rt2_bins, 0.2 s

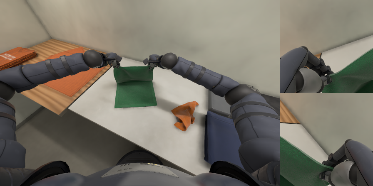R 655 -67 178, 29 19 -94, 94 14 32, 0, tips 14 40 125, 22 51 126, 5 51 127, -12 47 122, -28 49 110. L 634 143 200, 30 -16 -94, -95 7 -31, 0, tips 15 -47 123, 22 -56 127, 5 -48 122, -12 -47 121, -28 -49 109. Base. Head 0 52. Camera 125 0 568, 62 0 -78, 0 -100 0

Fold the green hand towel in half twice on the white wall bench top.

0 114 128 122 128 123 127 255 128 128 128 128 128 128 128 128 128 128 128 128 128 128 128 110 127 121 130 122 129 255 128 128 128 128 128 128 128 128 128 128 128 128 128 128 128 128 128 128 128 128
